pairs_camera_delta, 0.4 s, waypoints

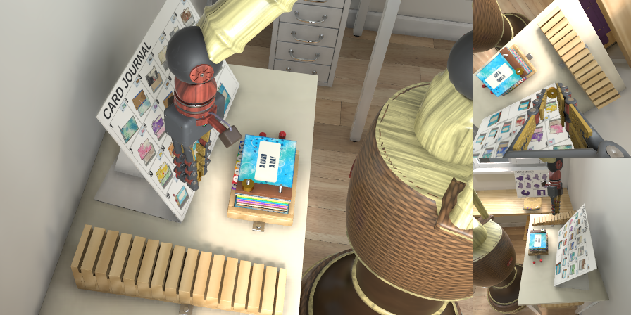R -74 24 1126, -5 61 79, -67 56 -48, 21. Camera 1876, 5 -64 -77

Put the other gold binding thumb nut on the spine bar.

position x=+56 y=-11 z=+10 rotation rx=+1.9 ry=-30.4 rz=-39.8 grip=-21
